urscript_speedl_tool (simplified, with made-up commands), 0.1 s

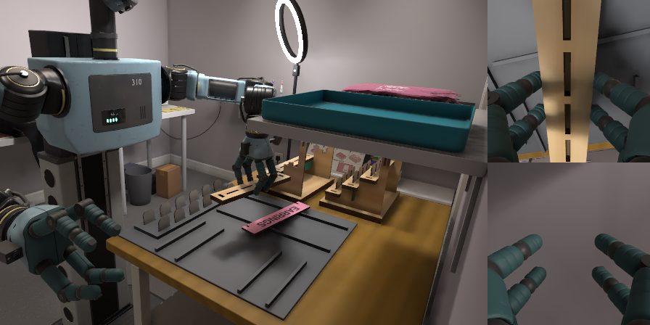R -159 246 349, 91 1 -42, 0 -100 -1, 48, tips 18 -32 131, 19 32 131, -19 32 131, -19 -32 131. L 43 335 826, 0 100 0, 69 0 -73, 38, tips 19 26 130, 19 -29 131, -19 -28 131, -19 27 130. Base. Camera 470, 2 31 95, 100 -5 0

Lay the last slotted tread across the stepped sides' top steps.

right: speedl(in_tool([0.000, 0.000, 0.000, 0.00, 0.00, 0.00]), a=5)
right: rq_move(145)
right: set_thumb([0.000, 0.000, 0.000])
right: set_index([0.000, 0.000, 0.000])
right: set_middle([0.000, 0.000, 0.000])
right: set_ring([0.000, 0.000, 0.000])
left: speedl(in_tool([0.000, 0.000, 0.000, 0.00, 0.00, 0.00]), a=5)
left: rq_move(201)
left: set_thumb([0.000, 0.000, 0.000])
left: set_index([0.000, 0.000, 0.000])
left: set_middle([0.000, 0.000, 0.000])
left: set_ring([0.000, 0.000, 0.000])
set_base([-0.051, 0.001, 0.45])
